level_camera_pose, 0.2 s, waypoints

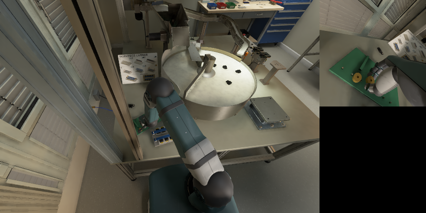R -124 875 503, 0 100 0, -52 0 86, 18, tips 15 30 124, 24 63 125, 6 64 125. Base. Camera 919, 0 79 62, 100 0 0
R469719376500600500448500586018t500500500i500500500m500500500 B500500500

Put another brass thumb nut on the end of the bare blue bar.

R469715376500600500448500586003t500507498i499496499m500495499
